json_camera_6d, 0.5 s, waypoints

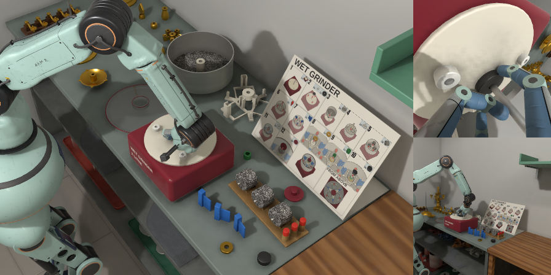R -71 8 1700, -18 11 98, -23 -97 7, 51, tips 0 29 102, 33 17 148, -31 16 147. Base. Camera 1365, 0 -69 -73
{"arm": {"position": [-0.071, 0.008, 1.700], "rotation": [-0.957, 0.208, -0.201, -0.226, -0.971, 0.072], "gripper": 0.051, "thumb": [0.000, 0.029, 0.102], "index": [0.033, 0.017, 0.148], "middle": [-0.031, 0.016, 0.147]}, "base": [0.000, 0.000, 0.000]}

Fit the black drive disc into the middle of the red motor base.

{"arm": {"position": [-0.070, 0.008, 1.699], "rotation": [-0.958, 0.208, -0.199, -0.226, -0.971, 0.074], "gripper": 0.068, "thumb": [0.000, 0.028, 0.102], "index": [0.045, 0.024, 0.148], "middle": [-0.041, 0.023, 0.147]}, "base": [0.000, 0.000, 0.000]}
